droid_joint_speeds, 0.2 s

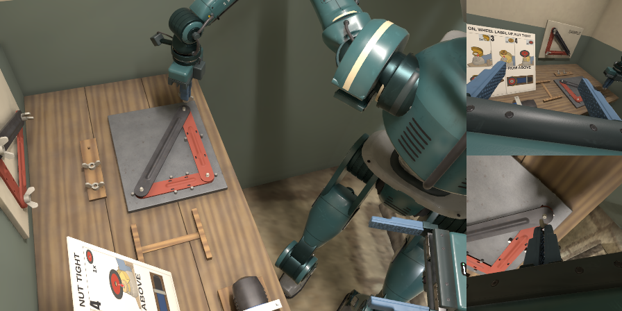R joints 54 127 -84 111 -78 61 54, 163 -587 907, 1 0 -100, -95 -32 0, 4. L joints 29 11 -20 136 -125 69 -2, 400 -17 1139, 44 -89 -9, -90 -44 4, 110. Torso joints 381. Base. Camera 738 -83 1679, -52 -30 -80, -60 79 9

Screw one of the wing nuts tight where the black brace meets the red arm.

[0.02, 0.01, -0.03, -0.02, 0.04, 0.00, -0.08, 1.00, 0.00, 0.00, 0.00, 0.00, 0.00, 0.00, 0.00, 0.00, 0.000, 0.000, 0.000, 0.00]
